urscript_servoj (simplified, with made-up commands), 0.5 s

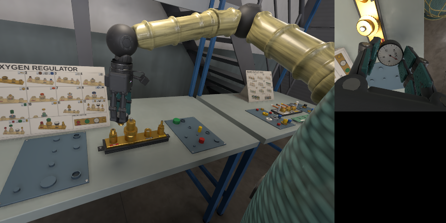R joints 112 23 71 111 -74 -73 -148, 630 63 1070, 0 2 -100, -76 64 1, 48. Torso joints 699. Camera 181 255 1334, 66 -60 -45, -61 -78 14
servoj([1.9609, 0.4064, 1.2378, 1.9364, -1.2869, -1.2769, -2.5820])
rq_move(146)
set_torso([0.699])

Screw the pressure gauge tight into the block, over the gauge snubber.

servoj([1.9871, 0.6162, 1.1958, 1.9864, -1.3011, -1.3124, -2.7303])
rq_move(170)
